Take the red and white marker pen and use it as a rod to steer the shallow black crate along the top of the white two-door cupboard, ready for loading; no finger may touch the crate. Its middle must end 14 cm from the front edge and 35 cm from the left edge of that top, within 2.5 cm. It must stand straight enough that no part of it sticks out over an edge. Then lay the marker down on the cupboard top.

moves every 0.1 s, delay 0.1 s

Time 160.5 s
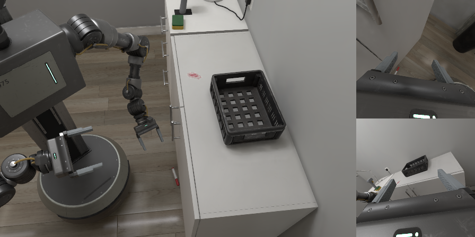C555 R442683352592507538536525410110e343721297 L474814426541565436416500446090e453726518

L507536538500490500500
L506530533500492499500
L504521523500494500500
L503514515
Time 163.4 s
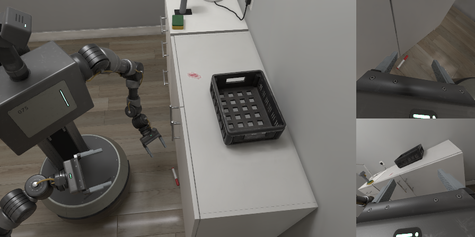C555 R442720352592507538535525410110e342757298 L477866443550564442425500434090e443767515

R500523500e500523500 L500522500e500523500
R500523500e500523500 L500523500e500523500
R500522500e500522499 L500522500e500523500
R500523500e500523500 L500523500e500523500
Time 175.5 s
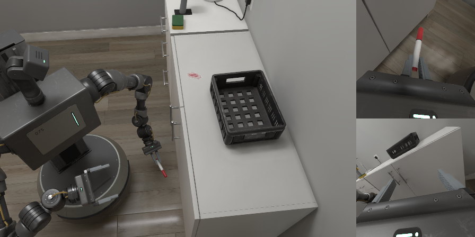C555 R442749352592507538535525410110e344787295 L475891438538564434414500450016e452794519

R500477500e500477500 L500477500e500477500
R500478500e500477500 L500477500e500477500
R500478500e500479501 L500478500e499478500
R500477500e500478500 L500477500e500478500
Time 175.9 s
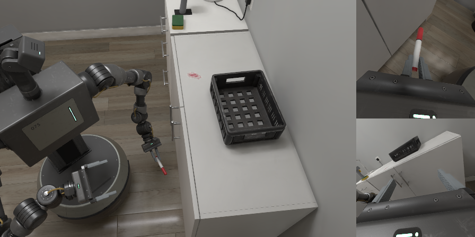C555 R442740352592507538535525410110e344778295 L475881438538564434414500450016e452785519

R500476500e500477500 L500477500e500477500
R499478500e499478500 L500478500e500478500
R500479500e499479500 L500479500e500478500
R500479500e500479500 L500479500e500479500
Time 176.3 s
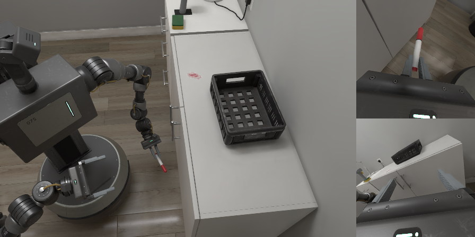C555 R442731352592507538536525410110e344769295 L475873438538564434414500450016e452776519

R500479500e500479500 L500479500e500479500
R500478500e500479500 L500478500e500478500
R500477500e500477500 L500477500e500477500
R500478500e499478501 L500478500e499477500
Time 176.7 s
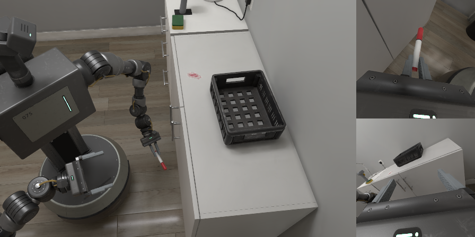C555 R442723352592507538535525410110e344760295 L475864438538564434414500450016e452767519

R500477500e499477500 L500477500e499477500
R499477500e500477500 L499477500e500477500
R499476500e501476499 L500476500e501476501
R500478500e500479500 L500478500e500478500
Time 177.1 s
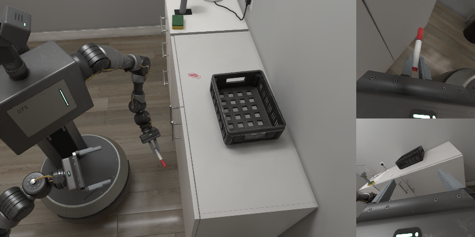C555 R442713352592507538535525410110e344751295 L475855438538564434414500450016e452758519

R500477500e501477500 L500477500e500477500
R500478500e500478501 L500478500e500477500
R500477500e500477500 L500477500e500477500
R500478500e500478500 L500477500e500478500
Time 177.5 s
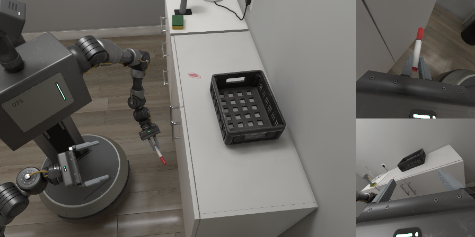C555 R442704352592507538535525410110e344742295 L475846438538564434414500450016e452749519

R500477500e500477500 L500477500e500478500
R500478500e500478500 L500478500e500478500
R500478500e500478500 L500479500e499478500
R500478500e500478500 L500478500e500478500
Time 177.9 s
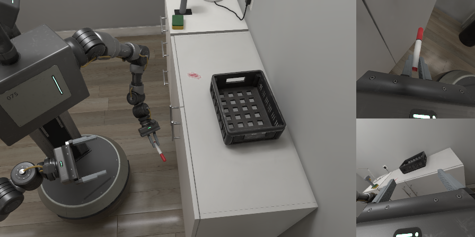C555 R442695352592507538535525410110e344733295 L475837438538564434414500450016e452740519

R500479500e499479501 L500479500e500478500
R500481500e498482502 L500481500e499480498
R499485500e496485504 L500484500e497482497
R499488500e497488503 L500487500e498486498
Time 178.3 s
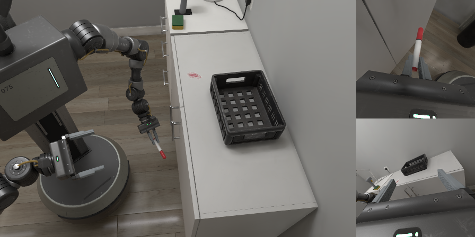C555 R443687352592507538535525410110e343725296 L475829438538564434414500450016e452732518

R500492500e499492501 L500491500e499491499
R500495500e501496500
hold
hold
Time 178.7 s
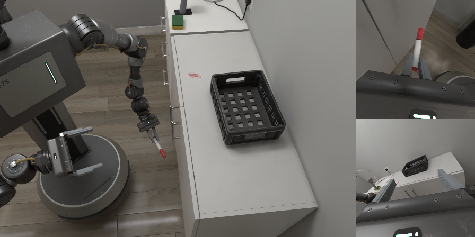C555 R442684352592507538535525410110e343721297 L475825438538564434414500450016e451728518

R500499500
hold
L500499500
L500499499
L499496495
L498493489
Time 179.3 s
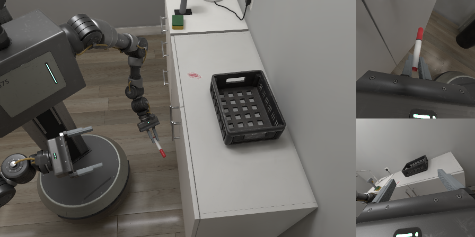C555 R442684352592507538535525410110e343721297 L475825437538564434414500450016e451728518

L497486479
L496479469500501500500
L496470458
L496463451501502500500
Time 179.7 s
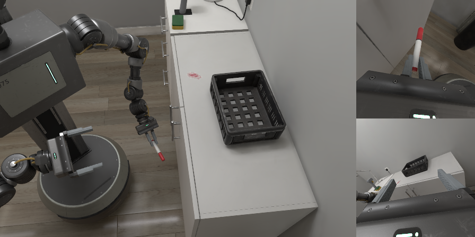C555 R442683352592507538535525410110e343721297 L474819428538564434413500450016e452728517

L497456447
L500452449
L503448451500502501500
L507445455
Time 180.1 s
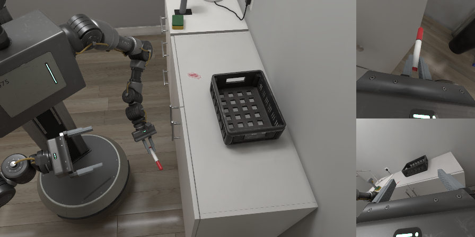C555 R442683352592507538535525410110e343721297 L473801408537565434413500451016e457729512

L511442460
L513440465500501500500
L517438471500502500500
L521437476500502501500
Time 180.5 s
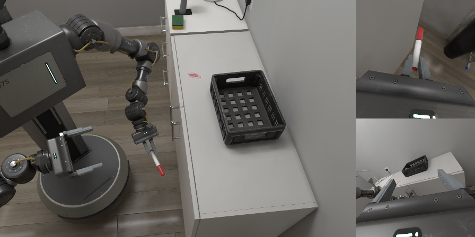C555 R442683352592507538535525410110e343721297 L478778392535566433412500453016e467728505

L524439482
L527439488501501501500
L530439495
L534439501
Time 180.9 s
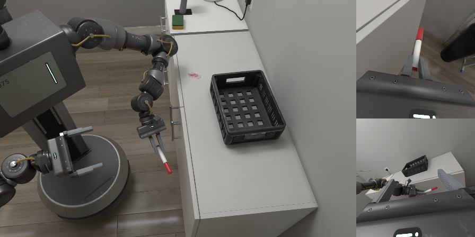C555 R443683352592507538535525410110e343721297 L487753385534565432411500455016e488712497

L536441507
L538442511501499502500
L538446515498492509500
L537450517493482518500
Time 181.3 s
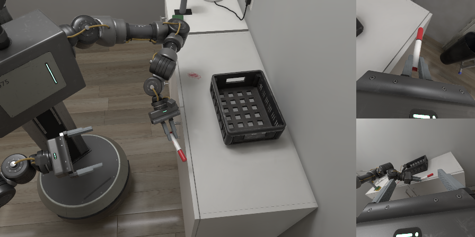C555 R442683352592507538536525410110e343721297 L502729388534566433411499454016e501688493

L533456517488473526500
L529463517484467531500
L528468517483463533500
L527471518482461533500
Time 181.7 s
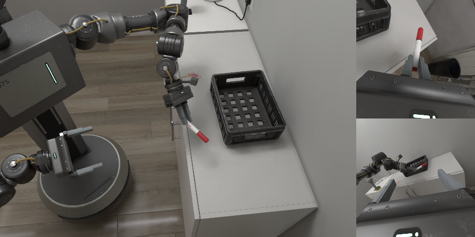C555 R442683352592507538536525410110e343721297 L515712395534567434442460429016e501675500

L527473519482460532500
L527475520482460530500
L527477521482459529500
L526478521481459529500
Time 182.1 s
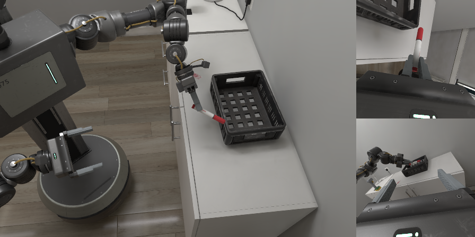C555 R442683352592507538535525410110e343721297 L525702403540567438508430429016e500669505

L526480522479459528500
L525481523478459527500
L525484524478459527500
L525485524477459526500
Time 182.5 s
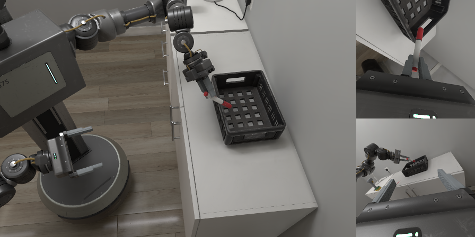C555 R442683352592507538535525410110e343721297 L536694412548567444565430472016e498665508

L525487524476460525500
L524489525475459524500
L523491526474459524500
L522493526474460522500
